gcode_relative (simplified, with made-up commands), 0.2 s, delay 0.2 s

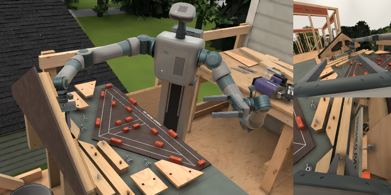R 850 -305 50, 31 33 -89, 86 -50 11, 24. L 606 337 298, 49 -87 -8, -87 -50 1, 128. Base. Camera 1814 462 977, -82 -30 -49, -39 92 9

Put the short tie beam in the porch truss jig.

T1 G91 G1 X3.6 Y-2.0 Z-0.5 A-0.3 B-0.3 C-0.3 S24.1
T2 G91 G1 X-0.2 Y0.3 Z0.0
